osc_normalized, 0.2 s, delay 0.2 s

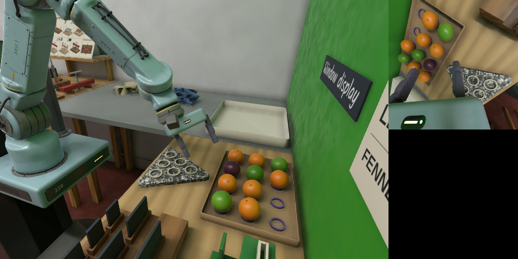R 614 14 136, 52 -18 -83, -68 -68 -28, 72. Base. Camera 773 -408 426, -29 85 -45, 94 33 2

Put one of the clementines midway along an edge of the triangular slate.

[0.101, 0.036, -0.071, -0.016, -0.003, 0.109, -1.00, 0.000, 0.000, 0.000]
